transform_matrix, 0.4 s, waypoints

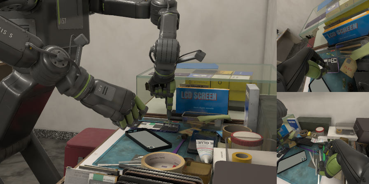R 370 -243 136, 0 65 -76, 100 0 0, 16, tips 17 25 107, 17 69 108, 6 44 74, -10 40 66, -21 39 59. L 407 58 93, 5 7 -100, 41 -91 -4, 2, tips 17 -34 124, 16 -56 126, 6 -45 62, -10 -44 55, -20 -38 54. Base. Camera 609 -901 349, -29 93 -21, 95 30 -1
right matrix: -0.001 1.000 0.003 0.370 0.764 -0.001 0.645 -0.243 0.645 0.003 -0.764 0.136; gripper: 0.016; thumb: 0.017 0.025 0.107; index: 0.017 0.069 0.108; middle: 0.006 0.044 0.074; ring: -0.010 0.040 0.066; little: -0.021 0.039 0.059
left matrix: 0.912 0.407 0.055 0.407 0.403 -0.913 0.071 0.058 0.079 -0.042 -0.996 0.093; gripper: 0.002; thumb: 0.017 -0.034 0.124; index: 0.016 -0.056 0.126; middle: 0.006 -0.045 0.062; ring: -0.010 -0.044 0.055; little: -0.020 -0.038 0.054
base: 0.000 0.000 0.000

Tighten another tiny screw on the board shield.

right matrix: 0.000 1.000 0.003 0.370 0.764 -0.002 0.645 -0.243 0.645 0.003 -0.764 0.135; middle: 0.006 0.044 0.073; little: -0.021 0.040 0.059
left matrix: 0.909 0.414 0.055 0.407 0.410 -0.910 0.071 0.058 0.079 -0.042 -0.996 0.091; gripper: 0.000; thumb: 0.018 -0.052 0.118; index: 0.020 -0.036 0.118; little: -0.020 -0.038 0.055
